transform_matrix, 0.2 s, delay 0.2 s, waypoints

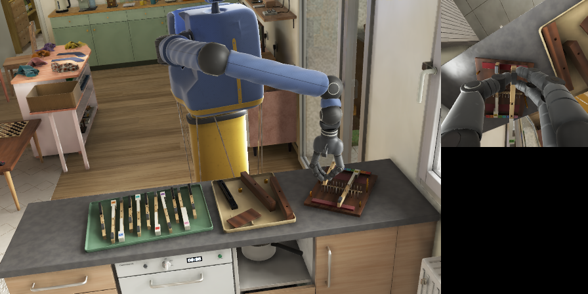R 783 208 173, -7 -2 -100, -65 -76 6, 4, tips 0 -15 176, 15 12 178, -15 12 178. Base. Camera 2220 -521 1131, -87 19 -45, 26 96 -8
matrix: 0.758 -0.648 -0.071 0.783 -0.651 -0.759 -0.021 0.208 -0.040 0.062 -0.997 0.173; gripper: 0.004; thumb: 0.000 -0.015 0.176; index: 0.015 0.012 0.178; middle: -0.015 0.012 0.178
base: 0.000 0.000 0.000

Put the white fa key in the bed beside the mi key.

matrix: 0.725 -0.685 -0.068 0.789 -0.688 -0.726 -0.021 0.249 -0.035 0.062 -0.997 0.153; gripper: 0.000; thumb: 0.000 0.013 0.161; index: 0.015 -0.009 0.167; middle: -0.015 -0.009 0.167
base: 0.001 0.000 0.000
